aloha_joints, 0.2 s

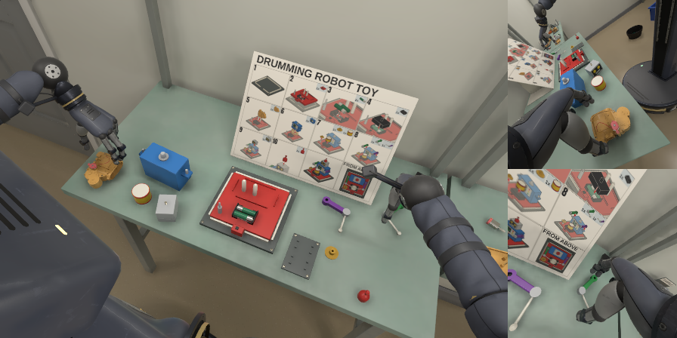R joints 103 77 -114 99 64 -52 50, 557 -463 876, -1 0 -100, 96 -27 -1, 79, tips 15 -1 125, 23 93 126, 6 93 125, -10 40 66, -22 39 59. L joints 65 57 -63 84 113 -90 -69, 490 292 874, -13 3 -99, 11 99 1, 83, tips 15 2 124, 23 -96 126, 7 -96 125, -10 -40 66, -21 -39 60. Torso joints 618. Base. Camera 36 -214 1591, 59 12 -80, 27 -96 5
[1.138, 1.001, -1.092, 1.472, 1.971, -1.565, -1.204, 0.87, 0.015, 0.002, 0.124, 0.023, -0.096, 0.126, 0.007, -0.096, 0.125, -0.010, -0.040, 0.066, -0.021, -0.039, 0.060, 1.798, 1.339, -1.983, 1.729, 1.110, -0.902, 0.866, 0.82, 0.015, -0.001, 0.125, 0.023, 0.093, 0.126, 0.006, 0.093, 0.125, -0.010, 0.040, 0.066, -0.022, 0.039, 0.059, 0.618, 0.000, 0.000, 0.000]

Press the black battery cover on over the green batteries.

[1.141, 1.000, -1.092, 1.470, 1.973, -1.569, -1.203, 0.87, 0.015, 0.002, 0.124, 0.023, -0.096, 0.125, 0.006, -0.096, 0.125, -0.010, -0.040, 0.066, -0.021, -0.039, 0.060, 1.811, 1.213, -2.035, 1.459, 1.247, -0.811, 0.742, 0.82, 0.015, 0.000, 0.125, 0.023, 0.093, 0.126, 0.006, 0.094, 0.125, -0.010, 0.040, 0.066, -0.021, 0.039, 0.059, 0.616, 0.000, 0.000, 0.000]
